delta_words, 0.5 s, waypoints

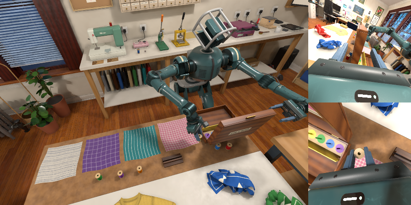R 227 766 481, 34 90 -27, -61 -1 -79, 27. L 622 619 514, -98 0 -22, -22 -18 96, 69. Base. Camera 864, -4 69 72, 100 6 0

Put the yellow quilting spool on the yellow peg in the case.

R right 42 up 24 away 45 cw 19 close 5 L right 0 tipaway 0 B500500500
